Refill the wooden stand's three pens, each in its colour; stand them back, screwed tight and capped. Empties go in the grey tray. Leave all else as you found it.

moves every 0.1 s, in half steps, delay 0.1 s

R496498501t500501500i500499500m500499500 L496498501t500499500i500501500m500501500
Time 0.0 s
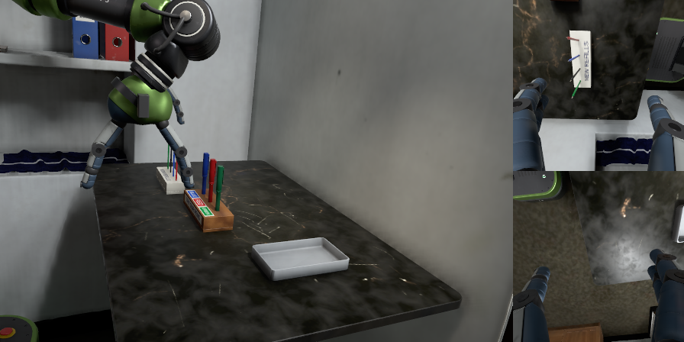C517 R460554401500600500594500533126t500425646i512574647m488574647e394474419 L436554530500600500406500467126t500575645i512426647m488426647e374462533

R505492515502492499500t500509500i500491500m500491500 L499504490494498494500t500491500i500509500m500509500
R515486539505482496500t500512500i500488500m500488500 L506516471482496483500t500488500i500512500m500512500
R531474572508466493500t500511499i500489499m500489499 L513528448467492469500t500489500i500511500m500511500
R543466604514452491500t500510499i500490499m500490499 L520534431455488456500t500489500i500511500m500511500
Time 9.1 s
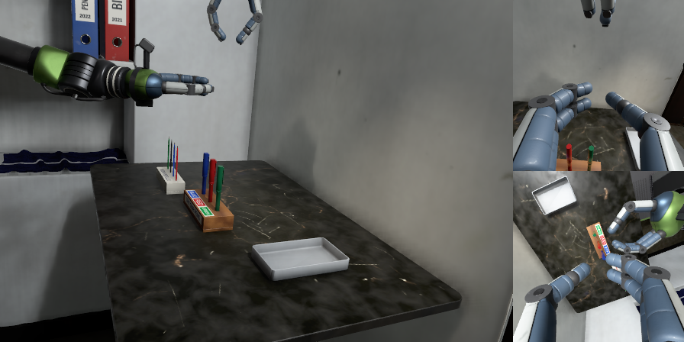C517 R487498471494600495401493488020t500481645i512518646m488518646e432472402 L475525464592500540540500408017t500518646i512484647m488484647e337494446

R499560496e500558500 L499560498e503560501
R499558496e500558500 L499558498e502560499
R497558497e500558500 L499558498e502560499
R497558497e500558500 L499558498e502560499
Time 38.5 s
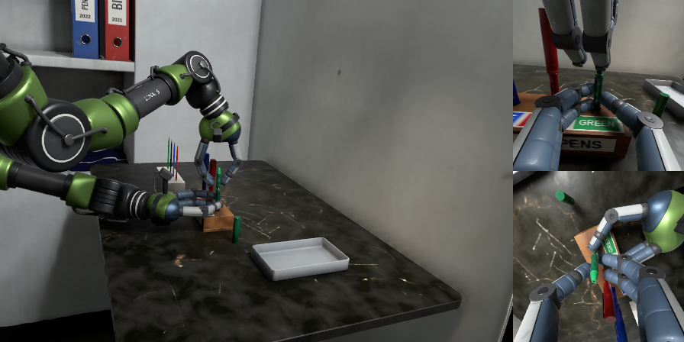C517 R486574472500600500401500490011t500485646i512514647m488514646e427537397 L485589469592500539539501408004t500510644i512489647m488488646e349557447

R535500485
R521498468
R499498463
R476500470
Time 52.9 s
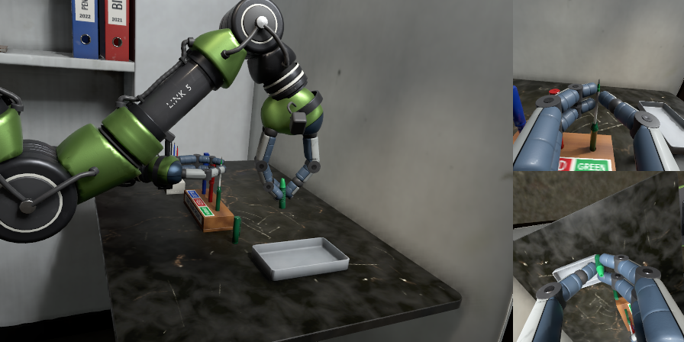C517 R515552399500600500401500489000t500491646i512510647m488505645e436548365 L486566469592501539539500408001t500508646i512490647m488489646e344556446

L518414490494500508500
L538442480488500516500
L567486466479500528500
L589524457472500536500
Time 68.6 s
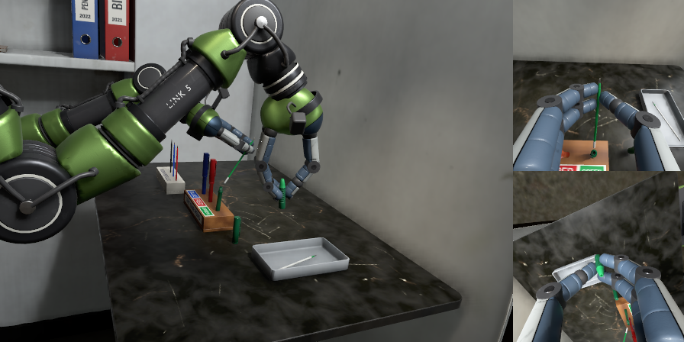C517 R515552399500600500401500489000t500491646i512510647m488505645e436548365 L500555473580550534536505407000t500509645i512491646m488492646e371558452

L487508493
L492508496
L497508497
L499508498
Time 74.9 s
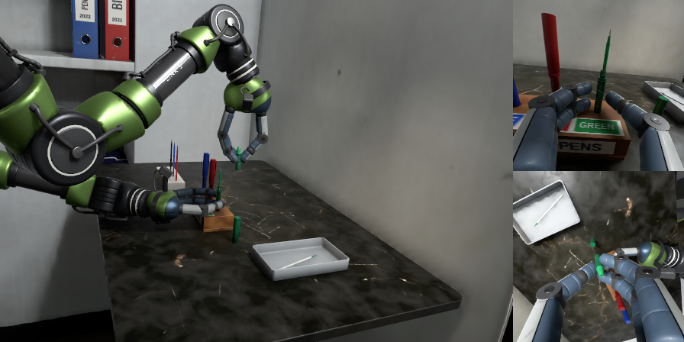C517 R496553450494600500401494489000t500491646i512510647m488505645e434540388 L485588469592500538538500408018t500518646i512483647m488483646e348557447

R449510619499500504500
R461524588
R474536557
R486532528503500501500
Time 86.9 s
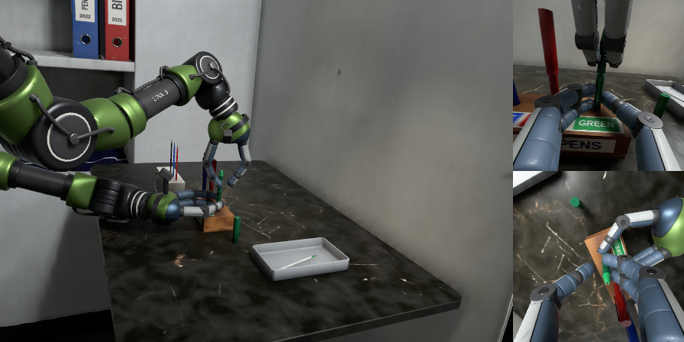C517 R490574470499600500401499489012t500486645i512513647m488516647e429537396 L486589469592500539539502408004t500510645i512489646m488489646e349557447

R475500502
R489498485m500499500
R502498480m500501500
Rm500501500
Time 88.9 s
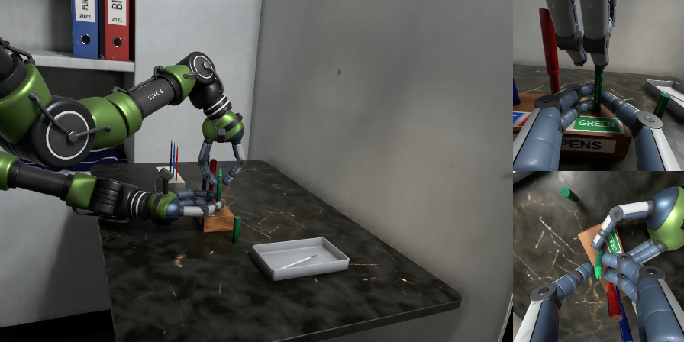C517 R486574471501600500401501489010t500486645i512513647m488513646e427537397 L486589469592500539539501408004t500510645i512489646m488489646e349557447

R509500462m500501500
R528500476t500501500 Li500513494
R536502495
R520500510
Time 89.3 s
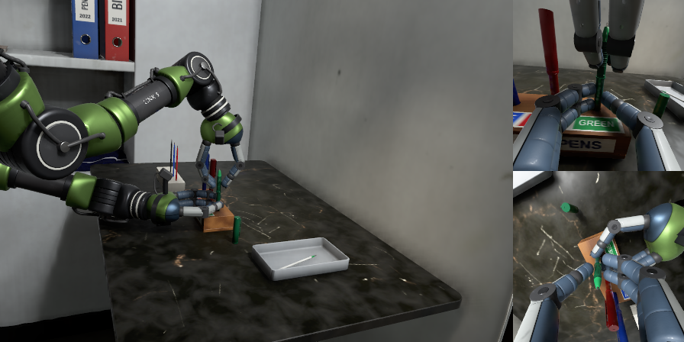C517 R487574467500600500401500489011t500485646i512514646m488514646e426540393 L486589469592500539539501408004t500510645i512490646m488489646e349557447

R497500518500498500500m500499500
R486498515498492501500
R487498511499486503500
R492500507495476504500
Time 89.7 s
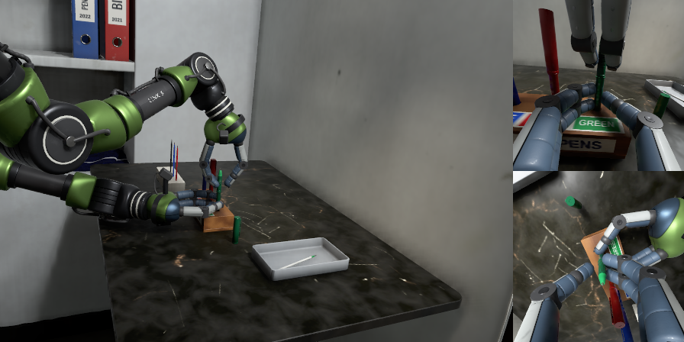C517 R488574469500600499401500486011t500486646i512514646m488514646e427538395 L486589469592500539539501408004t500510645i512490646m488489646e349557447

R495500506495468506500
R498500507494464506500
R498500507494462508500
R497502505495468506500
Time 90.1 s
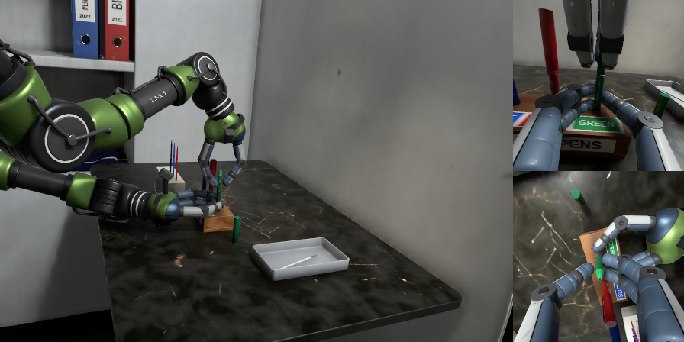C517 R487575470497600497404497472011t500486646i512514646m488513646e428538395 L486589469592500539539501408004t500510645i512490646m488489646e349557447

R497502503495474506500
R498500501499484503500
hold
R500498500
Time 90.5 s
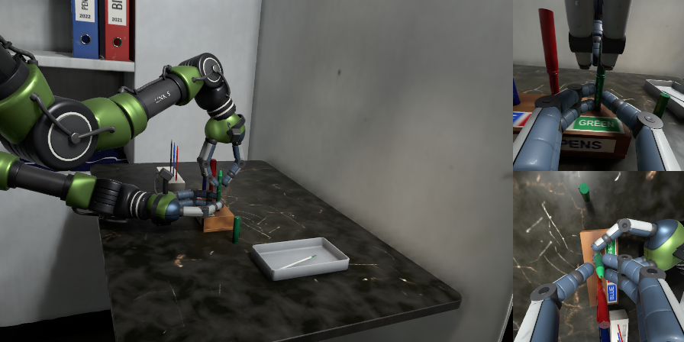C517 R487575471495600494409493459011t500486646i512514646m488513646e429537396 L486589469592500539539501408004t500510645i512490646m488489646e349557447

hold
hold
R499498496501498502500
R498496494
hold
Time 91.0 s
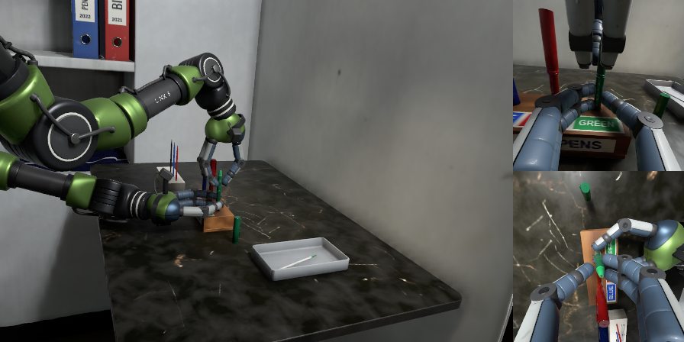C517 R487575471495600494410493458011t500486646i512514646m488513646e429537395 L486589469592500539539501408004t500510645i512490646m488489646e349557447

hold
R499498498
hold
Rt500505500i500495500m500496500
hold
Rt500505500i500495500m500496500
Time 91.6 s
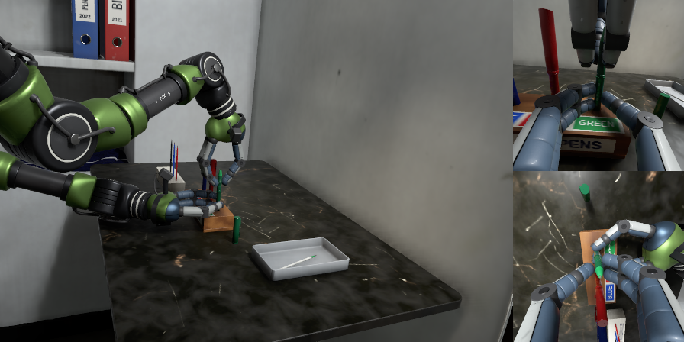C517 R487574471495600494410493457007t500488646i512512647m488512646e429538395 L486589469592500539539501408004t500510645i512490646m488489646e349557447

Rt500501500i500499500m500495500
Rm500495500
Rm500495500
Rt500506498i500496498m500499499
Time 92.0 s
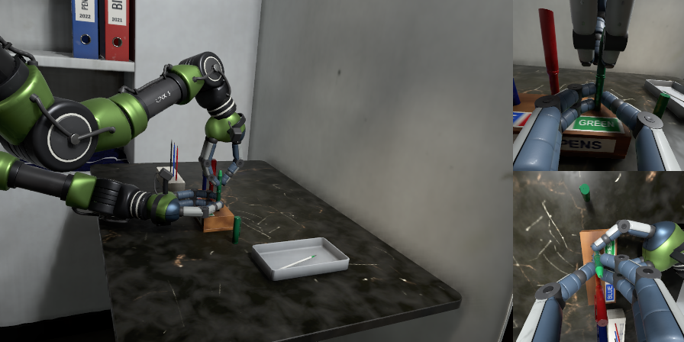C517 R487574471495600494410493457002t500489646i512511647m488507647e429538395 L486589469592500539539501408004t500510645i512490646m488489646e349557447

Rt500510496i500492497m500497498
Rt500513494i500489496m500495496
Rt500511495m500495497
R499498498502508499500i500488495
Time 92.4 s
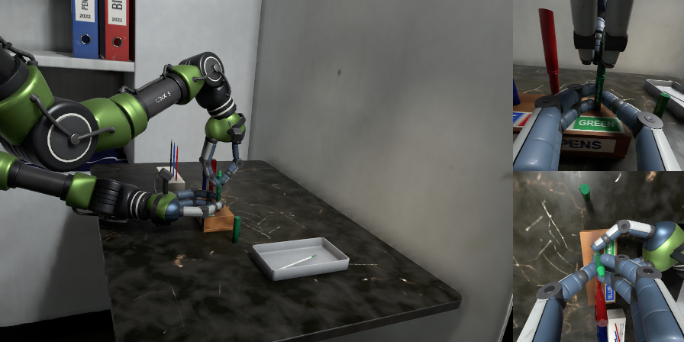C517 R487574471495600494410493457000t500493645i512511647m488503644e429538395 L486589469592500539539501408004t500510645i512490646m488489646e349557447

R500498500502522499500t500509496i500487495
R500498500502536499500
R502498499500544500500
R502498499500548500500
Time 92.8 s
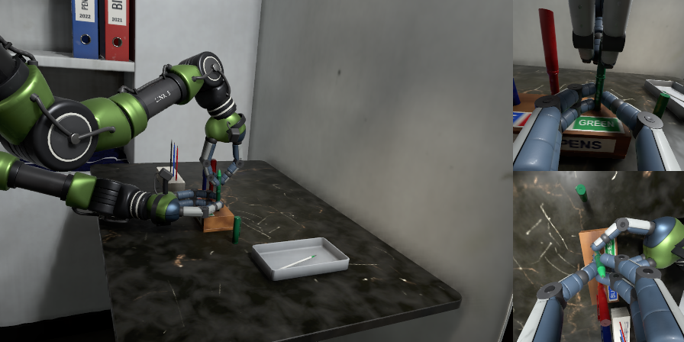C517 R487574471494600495406493465000t500493645i512511647m488502644e429537396 L486589469592500539539501408004t500510645i512489646m488489646e349557447

R502498499500548500500
R502500499500548500500
R502498499500548500500
R501498497500550500500
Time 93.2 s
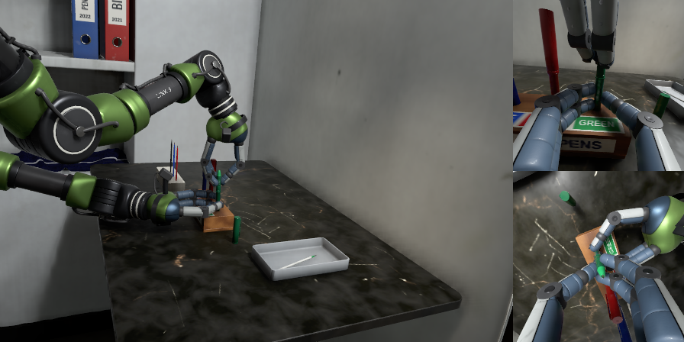C517 R487574471493600497401493490000t500493645i512511647m488502644e430535398 L486589469592500539539501408004t500510645i512489646m488489646e349557447

R501498497500550500500
R501500497500542500500
R502498499 Li500515493m500511496
Rt500505498i500490496m500500501
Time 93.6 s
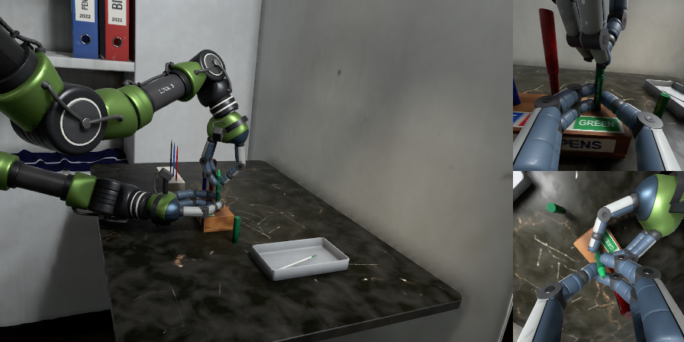C517 R487574471492600499402493516000t500493645i512510647m488502644e431533401 L486589469592500539539501408004t500510645i512489646m488489646e349557447

Rt500502499i500493497m500502501
Ri500492497
Rt500503499
Ri500493497
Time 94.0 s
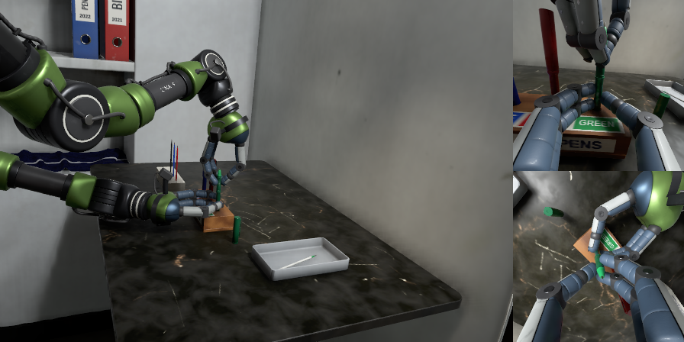C517 R487574471492600499403493521000t500492645i512510647m488504645e431532401 L486589469592500539539501408004t500510645i512489646m488489646e349557447

Rt500502499i500497498
Rt500501500i500501500
Rt500499500i500502500m500501500
Rt500497500i500503500m500503500
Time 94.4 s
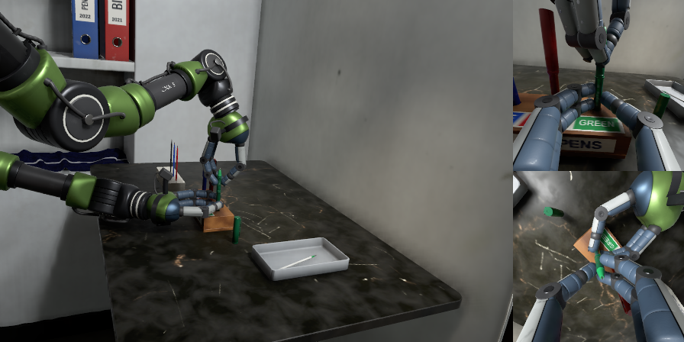C517 R487574471492600499403493521000t500491645i512511647m488504645e431532401 L486589469592500539539501408004t500510645i512489646m488489646e349557447

Rt500496500i500503500m500504500
R499500498t500492500i500507500m500510501
Ri500505500m500510501
Ri500503500m500508501
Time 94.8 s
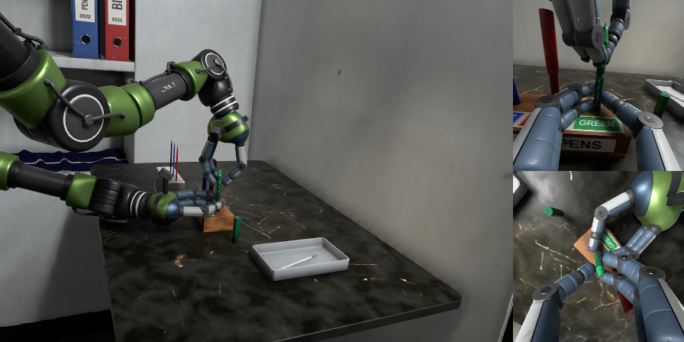C517 R487574471492600499403493521008t500486645i512515647m488509645e431532402 L486589469592500539539501408004t500510645i512489646m488489646e349557447

hold
Rt500499500m500502501
R499486498
R499460498
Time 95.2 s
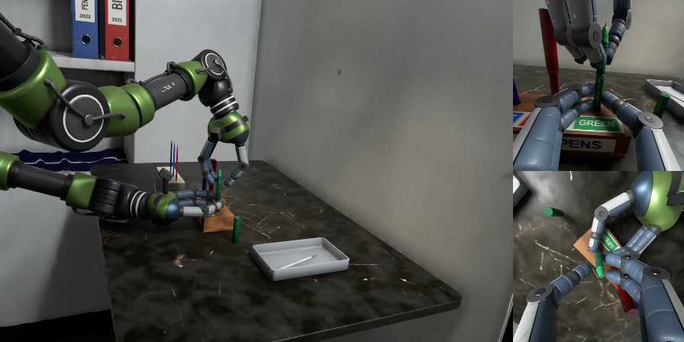C517 R487574471492600499403493521018t500482646i512518647m488517646e431532401 L486589469592500539539501408004t500510645i512489646m488489646e349557447

R500430494504500499500t500498500i500501500m500502500
R502406487511498494500
R507408470526492490500
R517430448543486482500
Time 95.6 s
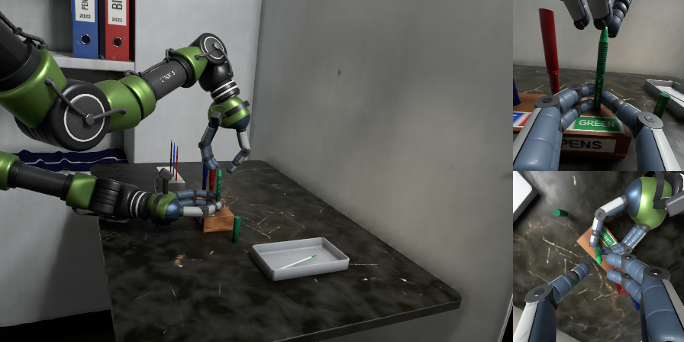C517 R488564470494600502402494521021t500480646i512519647m488518647e432532402 L486589469592500539539501408004t500510645i512489646m488489646e349557447

R526474431539478484500
R537528423512468492500
R542574428484464501500
R545604437466464506500
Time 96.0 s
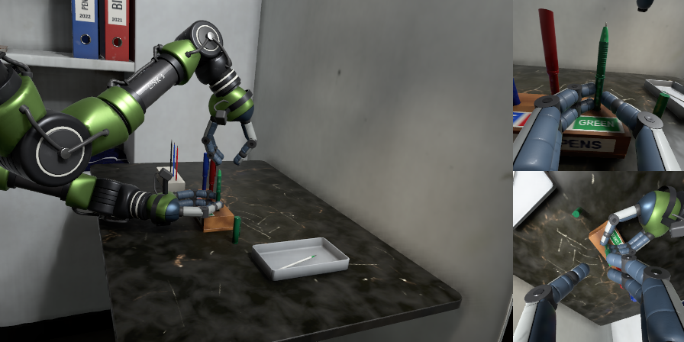C517 R492560460500598517400499508022t500480646i512519647m488519647e429541390 L486589469592500539539502408004t500510645i512489646m488489646e349557447

R541608445464470507500
R532594456470476505500
R523566467480484504500
R513538481
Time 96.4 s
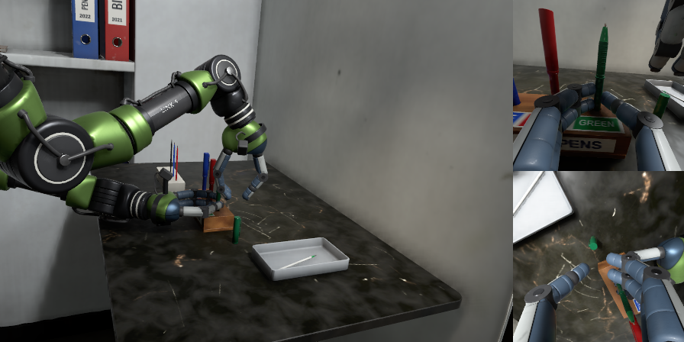C517 R498576452494600499400494492022t500480646i512519647m488519647e431542386 L486589469592500539539502408004t500510645i512489646m488489646e349557447

R505516490
hold
hold
hold
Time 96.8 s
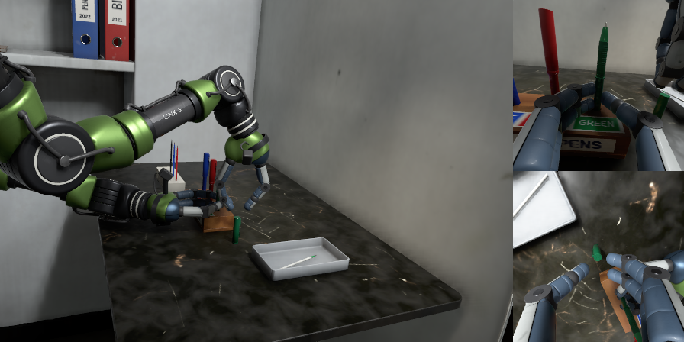C517 R499580450494600496401493490022t500480646i512519647m488519647e431542386 L486589469592500539539502408004t500510645i512489646m488489646e349557447

R498520501499498498500
R497540499497498499500
R497562499
R497570499
R499570498
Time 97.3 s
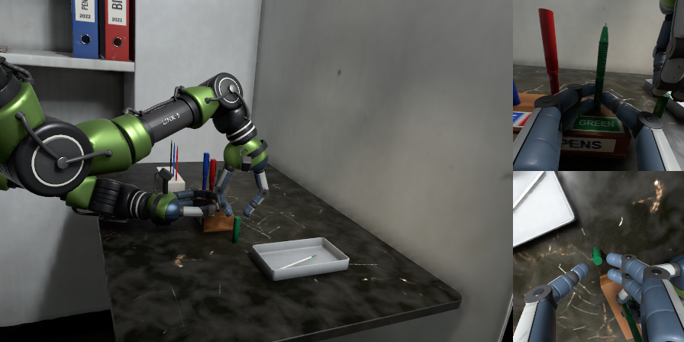C517 R499584450494600495401493489022t500480646i512519647m488519647e431543385 L486589469592500539539502408004t500510645i512489646m488489646e349557447

R497564499
R499554498
R499544498 Lt500487495
R499528498
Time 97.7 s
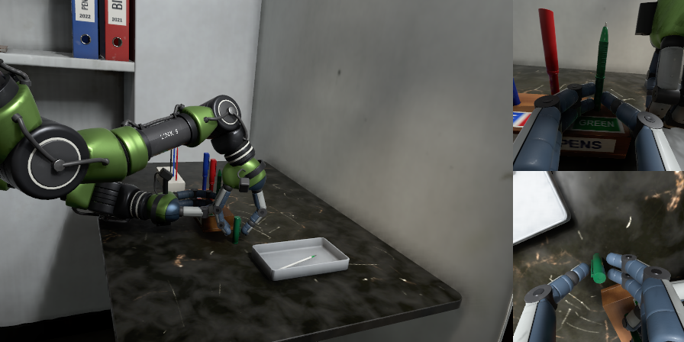C517 R498595450494600494401493489022t500480646i512519647m488519647e430544384 L486589469592500539539502408004t500510645i512489646m488489646e349557447

R499516498
hold
hold
hold
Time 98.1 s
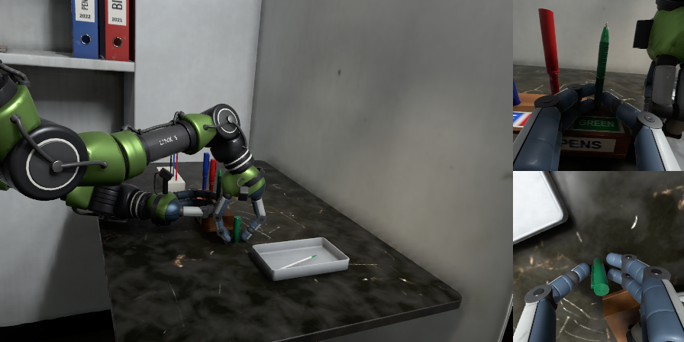C517 R499598450495600495401494489021t500481645i512519647m488519647e430544384 L486589469592500539539502408004t500510645i512489646m488489646e349557447

R497504499
Rt500504501i500494500m500495500
hold
Rt500504500i500494499m500495500
Rt500505500i500494499m500495500
Rt500505500i500494500m500495500
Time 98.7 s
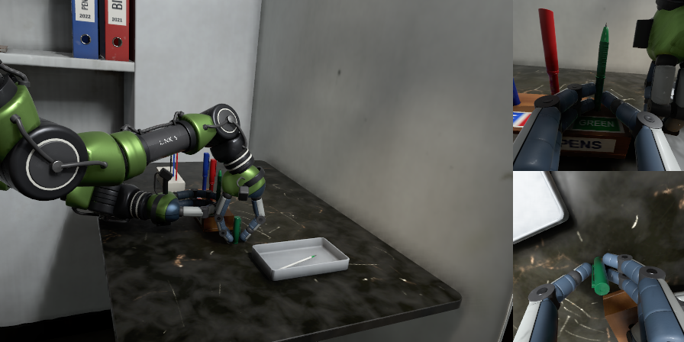C517 R499598450495600495401494489013t500484646i512514647m488514647e430544384 L486589469592500539539502408004t500510645i512489646m488489646e349557447

Rt500505500m500495500
Rt500499500i500501500m500495500
Ri500501499m500495500
Rt500502500i500497499m500499500
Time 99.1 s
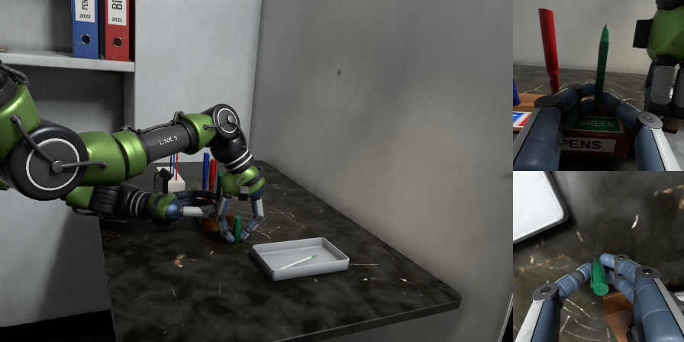C517 R499598450495600495401494489006t500487646i512511648m488509647e430544384 L486589469592500539539502408004t500510645i512489646m488489646e349557447

Rt500503499i500495499m500500499
hold
Rt500503499
hold
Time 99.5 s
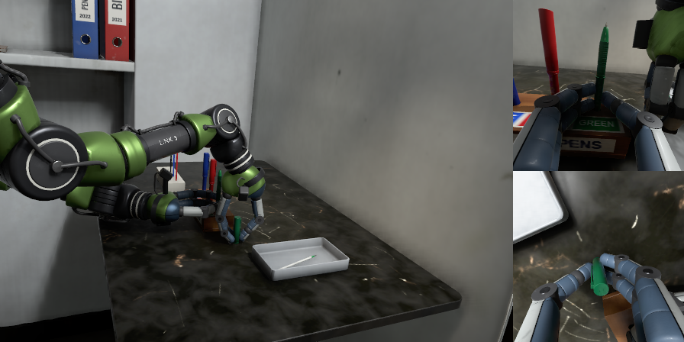C517 R499598450495600495401494489004t500487645i512511647m488507646e430544384 L486589469592500539539502408004t500510645i512489646m488489646e349557447

hold
R497476499m500499500
R499446498t500503499i500495498
R511410501500504500500
R518386503499508503500
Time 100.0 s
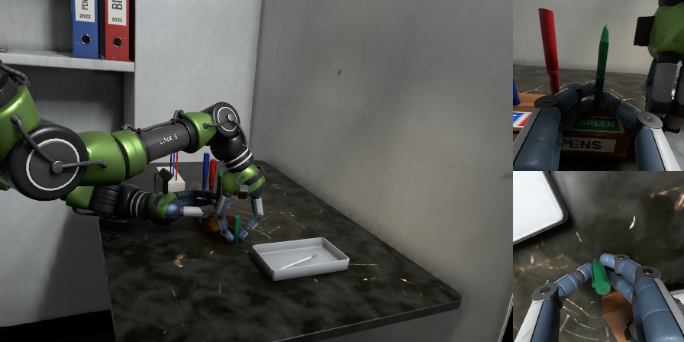C517 R498596450494600495401494489004t500487645i512511647m488507646e430544384 L486589469592500539539502408004t500510645i512489646m488489646e349557447

R510372512497510505500
R494364521497510509500
R468368537497506511500
R447378552499502511500
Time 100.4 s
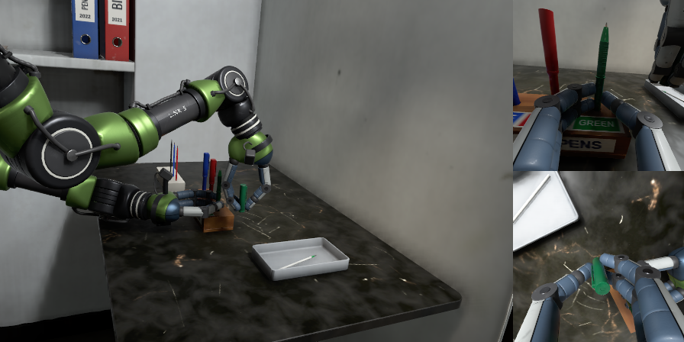C517 R500577451492600495401492493004t500487645i512510647m488506646e434540388 L486589469592500539539502408004t500510645i512489646m488489646e349557447

R436406577499496504500
R435438592499492498500
R446478586499490496500
R460508567499492496500
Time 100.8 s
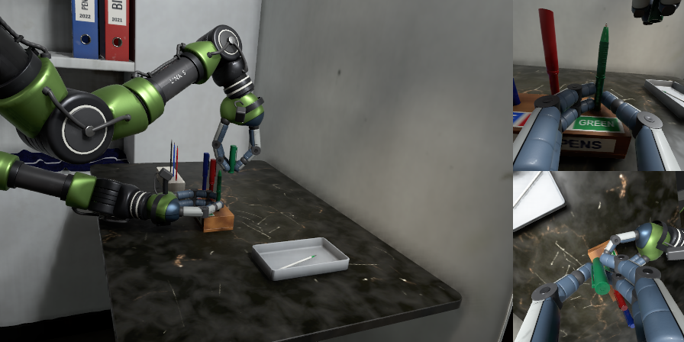C517 R492561462489599494401489493004t500487645i512510647m488506646e434534397 L486589469592500539539502408004t500510645i512489646m488489646e349557447

R479516538
R489512518
hold
R498502501
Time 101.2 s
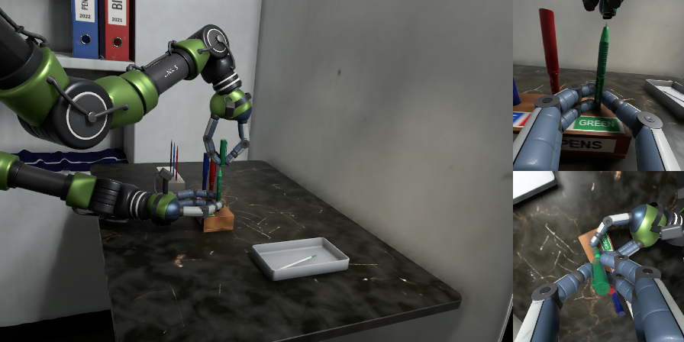C517 R487562470491599493401490490004t500487645i512510647m488506646e432531402 L486589469592500539539501408004t500511646i512489646m488489646e349557447

hold
hold
R499508498
R499516496503500501500
R499528496 Lt500486494i500513494m500512495
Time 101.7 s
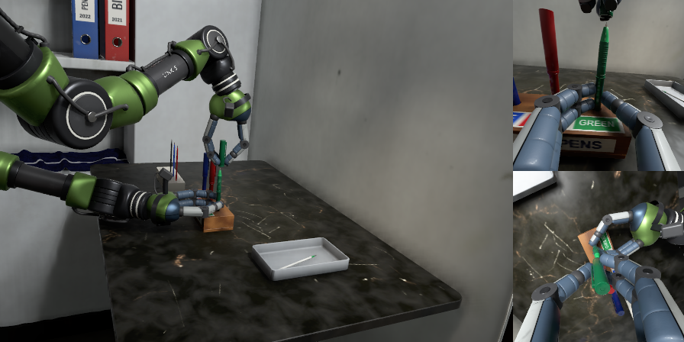C517 R487562471491599493401490489004t500487645i512510647m488506646e432531402 L486589469592500539539501408004t500511646i512489646m488489646e349557447

R499534498
R499540498
R499544498
R497546499
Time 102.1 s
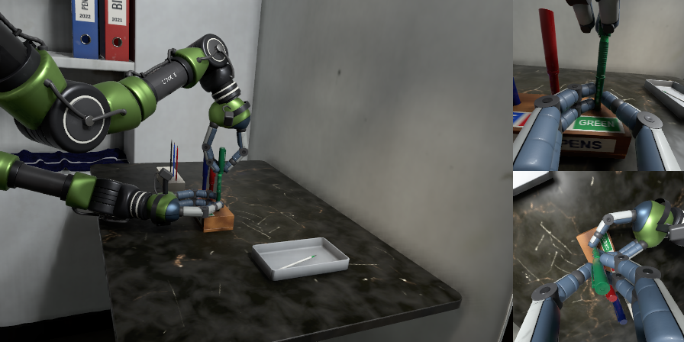C517 R487567471490599494401490489004t500487645i512510647m488506646e432532401 L486589469592500539539501408004t500510645i512489646m488489646e349557447

R497548499
R500538500
R500532500
hold
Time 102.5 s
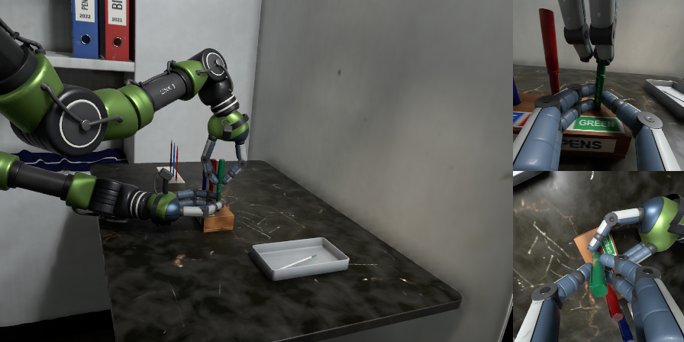C517 R487574471490599494401490489004t500488645i512510647m488506646e431534400 L486589469592500539539502408004t500510645i512489646m488489646e349557447

hold
R499504498 L497508499
hold
hold
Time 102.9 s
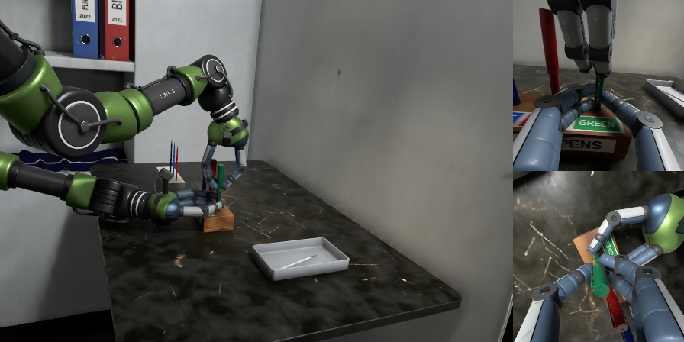C517 R487577471490599494401490489003t500488645i512511647m488506646e431534399 L486589469592500539539501408004t500510645i512489646m488489646e349557447

hold
Rt500502500i500496499
Rt500501500i500499500
Rt500499500i500501500m500501500
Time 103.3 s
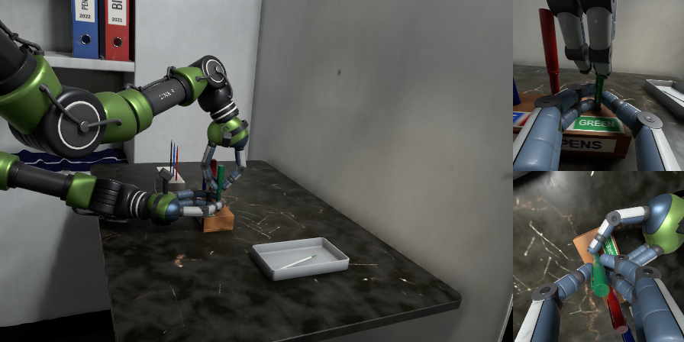C517 R487577471491599494401490489004t500488645i512511647m488506646e431534399 L486589469592500539539502408004t500510645i512489646m488489646e349557447

Rt500498500i500502500m500503500
Rt500496500i500503499m500504500
Rt500495500i500504499m500505500
Rt500495500i500506500m500509501
